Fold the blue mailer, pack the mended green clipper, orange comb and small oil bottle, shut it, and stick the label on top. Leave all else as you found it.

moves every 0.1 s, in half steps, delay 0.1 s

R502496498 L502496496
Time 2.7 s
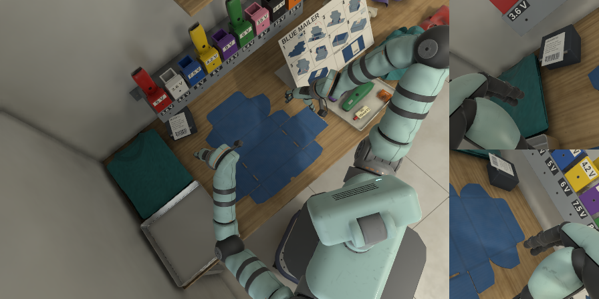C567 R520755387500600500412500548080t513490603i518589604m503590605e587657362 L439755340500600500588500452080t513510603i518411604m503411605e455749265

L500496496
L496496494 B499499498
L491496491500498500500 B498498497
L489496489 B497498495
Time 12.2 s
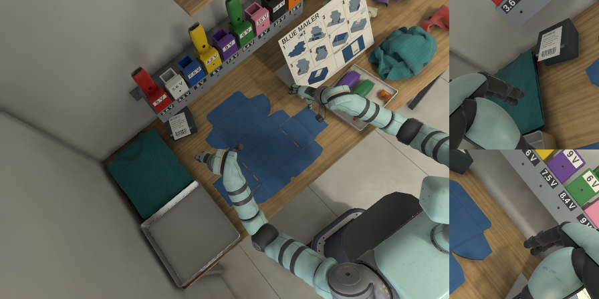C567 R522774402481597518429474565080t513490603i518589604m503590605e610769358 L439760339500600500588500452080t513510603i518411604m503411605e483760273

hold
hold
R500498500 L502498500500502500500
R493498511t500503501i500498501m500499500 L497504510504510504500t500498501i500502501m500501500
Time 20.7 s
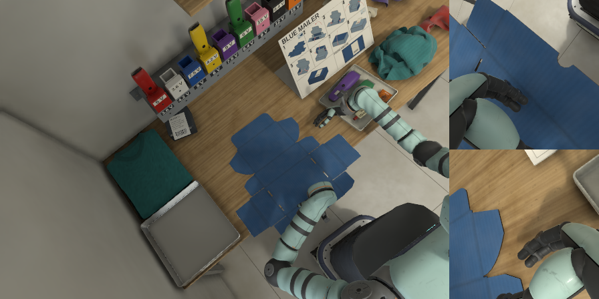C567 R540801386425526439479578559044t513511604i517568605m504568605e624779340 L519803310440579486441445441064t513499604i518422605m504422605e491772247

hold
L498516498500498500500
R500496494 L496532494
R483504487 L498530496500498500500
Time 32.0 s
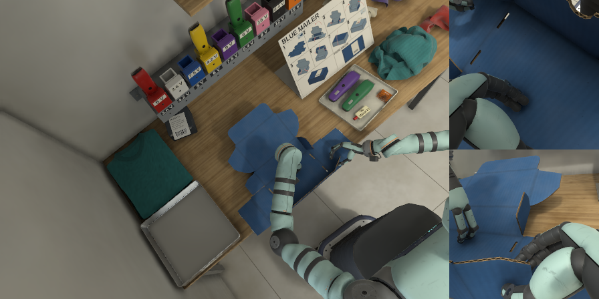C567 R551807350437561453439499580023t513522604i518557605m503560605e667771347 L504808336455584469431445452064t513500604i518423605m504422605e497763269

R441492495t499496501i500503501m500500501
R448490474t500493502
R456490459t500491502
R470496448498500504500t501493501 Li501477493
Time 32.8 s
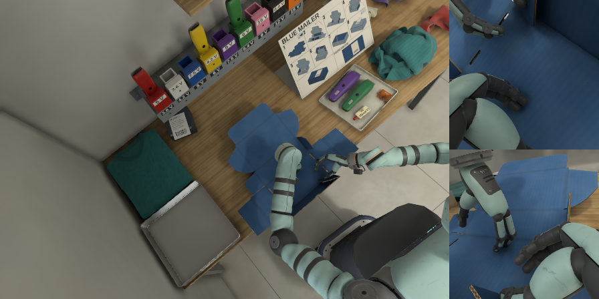C567 R537806336435559451439500579028t512518605i518558605m503559605e653782340 L504808336455584469431445452065t513500604i518423605m504422605e497763269

R498496502t501499500
R491486537502500496500t501499500
R493480563505500494500
R514482567503500494500t499501500
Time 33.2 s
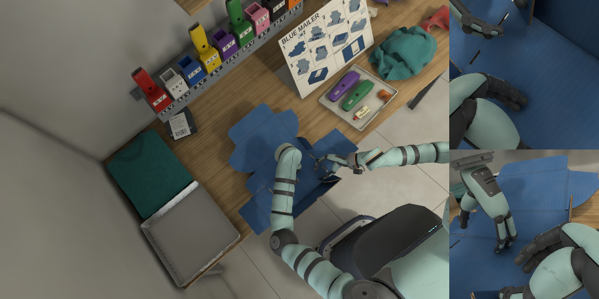C567 R536805339436559451439500579028t514518605i518558605m503559605e652781341 L504807336455584469431445452065t513500604i518423605m503421605e497763269

R537488559500502498500t499500500i500502500m500502500 Lm499497501
R558492547496510502500
R577492532491518507500t500498500i500504500m500503500
R595492508485522511500t500497500m500503500 Li501476493
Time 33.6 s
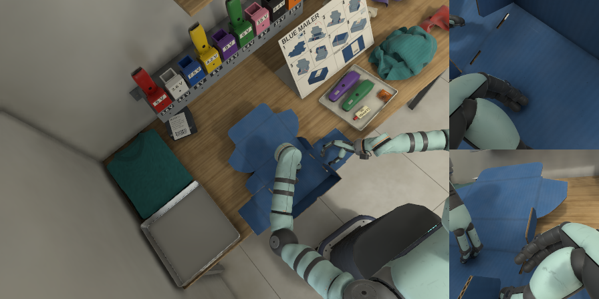C567 R546803351434559454444501583030t513518605i518560605m503561605e659773347 L504808336455584469431446452064t513500604i518423605m503422605e497763269

R593494488485522513500
R555496487491514507500
R516500497496504502500
R498502500 Li502476492
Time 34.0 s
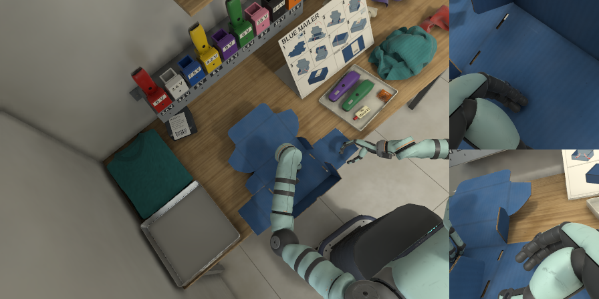C567 R561801350424550458454505589035t513515605i518563605m503563606e677775336 L504807336455584469431445452065t513500604i517423606m503421606e497763269

R496500500 Li503476492m500497500
hold
Re496522474 Li502475492
Re490544447
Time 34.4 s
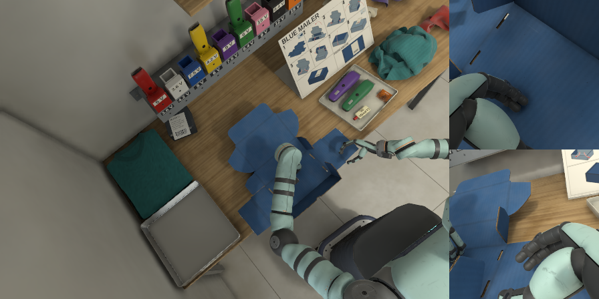C567 R561801350424550458454505589035t513515605i518563605m503563606e677775336 L504808336455584469431445452064t513500604i518423605m504422605e497763269

Re482552433
Re474554424
Re463554417 Lm500497501
R498500500e451550414
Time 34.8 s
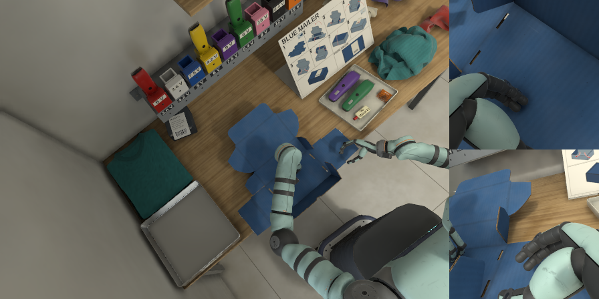C567 R561801350425550458454505588035t513515605i518563605m503563606e673786323 L504808336455584469431445452065t513500604i518423605m503422605e497763269

Re458534435
Li502474492m500498501
hold
hold
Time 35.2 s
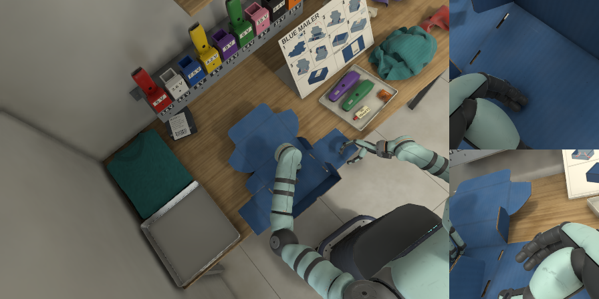C567 R561801350424550458454505588035t513515605i518563605m503563606e666793310 L504808336455584469431445452065t513500604i518423605m504422605e497763269

R561508507493512507500t500499500i500502500m500501500
R615518510485524511500
R603528506485526513500t500498500i500502500m500502500e577478431
R564540501487522513500e541486442 Lm499498500
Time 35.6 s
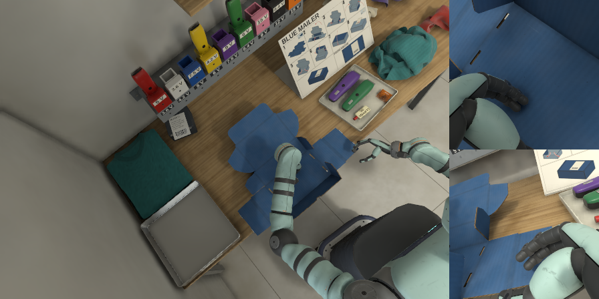C567 R576804352417543463464509593037t513515605i518564606m503564606e677790303 L504807336455584469431445452065t513500604i518423605m504422605e497763269

R530560496e519492468
R507570493 Lm500499500
R494552499
R485524507
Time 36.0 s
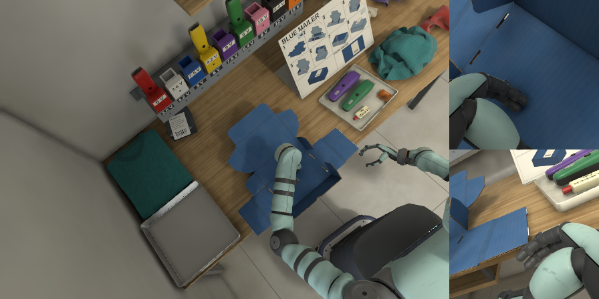C567 R582817351413537468470511595039t513514605i518565605m503565606e682788296 L504807336455584469431445452065t513500604i518422605m503421605e497763269

R469508519
R460502525
R473500516
R491496507
